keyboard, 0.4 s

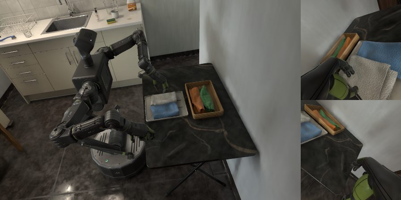R -166 851 667, 0 100 0, 99 0 16, 80, tips 15 -1 124, 24 94 126, 7 94 125, -10 41 66, -21 39 59. L -63 939 1148, 1 100 0, -90 0 43, 32, tips 15 -23 125, 24 -70 125, 7 -70 126, -10 -40 67, -21 -39 60. Base. Camera 1029, -10 66 74, 99 15 0

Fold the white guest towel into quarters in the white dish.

R> x1 L> a20 f16 w11 q15 x1
